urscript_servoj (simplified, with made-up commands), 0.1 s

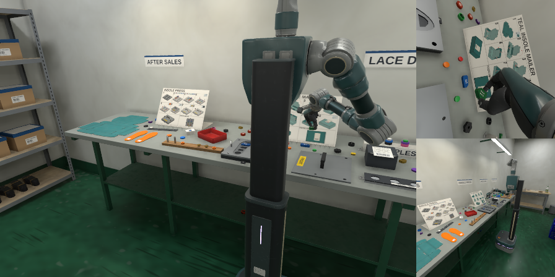R joints 24 30 -44 111 15 -70 2, 530 -71 146, 24 -28 -93, 75 66 0, 10, tips 15 29 124, 15 63 125, 7 45 62, -10 43 56, -22 42 50. Torso joints 884. Base. Camera -894 -218 603, 81 46 -35, 47 -88 -4
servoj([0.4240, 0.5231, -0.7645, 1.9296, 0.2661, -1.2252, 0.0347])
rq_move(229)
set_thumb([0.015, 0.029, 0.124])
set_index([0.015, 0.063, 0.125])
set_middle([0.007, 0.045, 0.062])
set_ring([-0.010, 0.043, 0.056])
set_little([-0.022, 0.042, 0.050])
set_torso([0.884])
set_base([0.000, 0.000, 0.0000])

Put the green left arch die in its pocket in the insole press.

rq_move(255)
set_thumb([0.016, 0.046, 0.119])
set_index([0.018, 0.047, 0.120])
set_little([-0.021, 0.042, 0.050])
set_base([-0.033, 0.049, -0.0009])
